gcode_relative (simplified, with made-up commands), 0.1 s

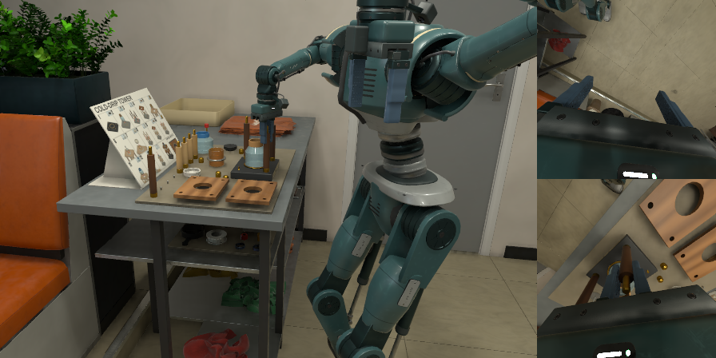R 254 -378 154, 0 0 -100, 80 61 0, 21. L 290 420 413, 0 0 -100, 0 100 0, 110. Base. Camera 603 1025 534, -23 -91 -34, -97 24 2

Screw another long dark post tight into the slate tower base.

T1 G91 G1 X0.0 Y0.0 Z0.0 A0.0 B-0.1 C-12.9 S0.0
